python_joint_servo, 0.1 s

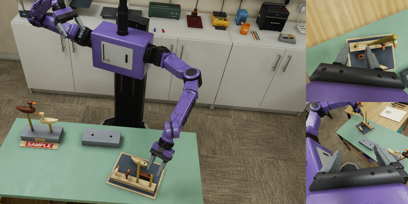R joints 149 78 92 124 116 88 -25, 312 -153 1283, 34 73 -59, 90 -44 -2, 94. L joints 107 56 61 66 96 57 -27, 686 434 921, 50 -14 -85, -27 -96 0, 44. Torso joints 695. Base. Camera 1422 572 2015, -72 -18 -67, -32 94 9
right.servo_j([2.594, 1.369, 1.600, 2.170, 2.022, 1.530, -0.429])
right.gripper.move(0.094)
left.servo_j([1.865, 0.977, 1.058, 1.153, 1.677, 1.003, -0.477])
left.gripper.move(0.044)
torso.move(0.695)
base.move(0.000, 0.000, 0.000)

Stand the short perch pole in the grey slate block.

left.servo_j([1.860, 0.971, 1.057, 1.147, 1.676, 0.997, -0.471])
